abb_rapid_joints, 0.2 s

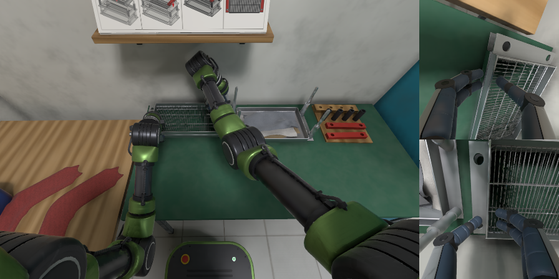R joints -23 55 50 -42 -111 -88, 709 -33 860, 0 0 -100, -14 99 0, 23, tips 0 -21 146, 12 20 147, -12 20 147. L joints -5 3 122 -13 -65 -168, 589 214 837, 37 5 -93, 92 14 37, 22, tips 0 20 145, 12 -19 146, -12 -19 146. Torso joints 479. Base. Head 0 55. Camera 107 1 1474, 57 0 -82, 0 -100 0
T_ROB_R: MoveAbsJ [-22.7,54.6,50.2,-41.6,-110.6,-88.5], vmax, fine, tool0;
T_ROB_R: g_MoveTo 23.3;
T_ROB_R: Set_thumb [0.0,-20.9,145.5];
T_ROB_R: Set_index [11.5,19.5,146.7];
T_ROB_R: Set_middle [-11.5,19.5,146.7];
T_ROB_L: MoveAbsJ [-4.7,3.4,122.4,-12.8,-65.0,-168.1], vmax, fine, tool0;
T_ROB_L: g_MoveTo 21.9;
T_ROB_L: Set_thumb [0.0,20.4,145.3];
T_ROB_L: Set_index [11.5,-18.5,146.2];
T_ROB_L: Set_middle [-11.5,-18.6,146.3];
Set_torso [479.2];
Set_base [0.0,0.0,0.0];
Set_head [-0.1,54.9];

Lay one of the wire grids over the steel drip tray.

T_ROB_R: MoveAbsJ [-22.6,54.2,50.7,-41.7,-110.7,-88.7], vmax, fine, tool0;
T_ROB_R: g_MoveTo 23.5;
T_ROB_R: Set_thumb [0.0,-21.2,145.6];
T_ROB_R: Set_index [11.5,19.5,146.8];
T_ROB_R: Set_middle [-11.5,19.7,146.7];
T_ROB_L: MoveAbsJ [-4.8,3.5,122.5,-12.9,-65.2,-168.0], vmax, fine, tool0;
T_ROB_L: g_MoveTo 22.4;
T_ROB_L: Set_thumb [0.0,20.5,145.3];
T_ROB_L: Set_index [11.5,-18.1,146.2];
T_ROB_L: Set_middle [-11.5,-18.2,146.3];
Set_base [-0.1,0.0,0.0];
